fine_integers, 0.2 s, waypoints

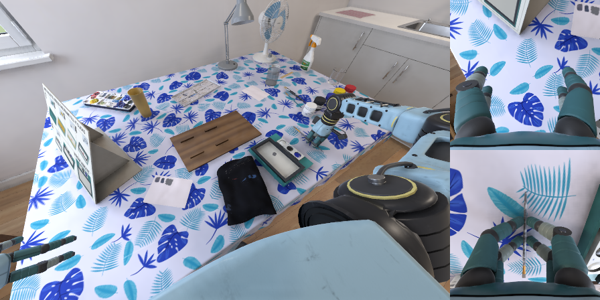R 357 -623 17, 0 -1 -100, -10 100 0, 2, tips 19 -8 131, 19 9 131, -19 9 131, -19 -10 131. L 351 360 122, 46 -21 -86, -42 -91 0, 112, tips 19 66 131, 19 -66 131, -19 -66 131, -19 66 131. Base. Head -26 52. Camera 119 -34 566, 55 -27 -79, -44 -90 0
35727,-62286,1693,1529,-31348,80,167,1887,-845,13088,1857,941,13076,-1857,915,13089,-1857,-1034,13115,35095,36013,12199,28614,-6367,7707,11170,1857,6610,13104,1857,-6613,13102,-1857,-6613,13102,-1857,6614,13101,0,0,0,-4538,9090

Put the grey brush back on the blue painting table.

35726,-62286,1693,1529,-31349,78,1093,1887,-1585,13082,1857,1695,13071,-1857,1669,13084,-1857,-1725,13111,35094,36005,12202,28610,-6365,7709,11170,1857,6612,13103,1857,-6616,13100,-1857,-6616,13100,-1857,6616,13100,0,0,-1,-4538,9090
